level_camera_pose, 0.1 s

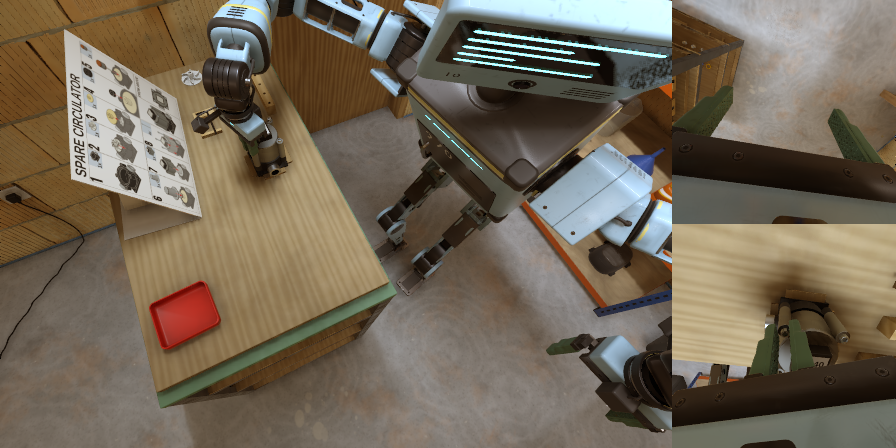R -189 691 516, 1 100 0, -72 1 69, 14. L 420 607 1, 0 100 0, 59 0 -81, 110. Base. Camera 838, 2 91 41, 100 -3 0
R453673379501600500428501569014 L605652250500600500559500419110 B500500500

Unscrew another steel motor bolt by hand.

R452673379501600500472500596014
